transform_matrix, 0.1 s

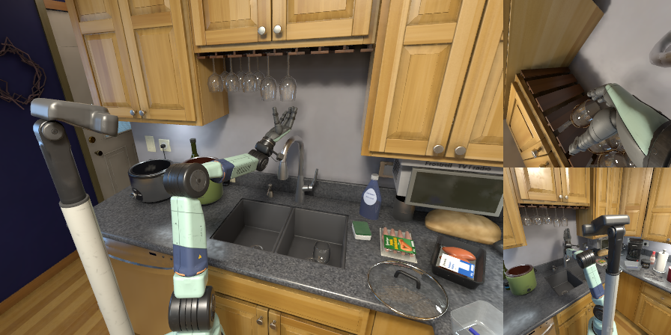R 535 346 1451, 15 4 99, 95 25 -16, 96, tips 15 -13 123, 21 106 124, 4 106 125, -13 107 122, -28 101 104. Camera -17 -574 1659, 36 84 -40, 91 -41 -4
matrix: 0.257 0.954 0.153 0.535 -0.966 0.254 0.040 0.346 0.000 -0.158 0.987 1.451; gripper: 0.096; thumb: 0.015 -0.013 0.123; index: 0.021 0.106 0.124; middle: 0.004 0.106 0.125; ring: -0.013 0.107 0.122; little: -0.028 0.101 0.104

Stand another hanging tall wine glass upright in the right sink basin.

matrix: 0.258 0.953 0.156 0.541 -0.966 0.255 0.040 0.351 -0.001 -0.161 0.987 1.451; index: 0.022 0.106 0.124; middle: 0.004 0.107 0.125; little: -0.029 0.104 0.102
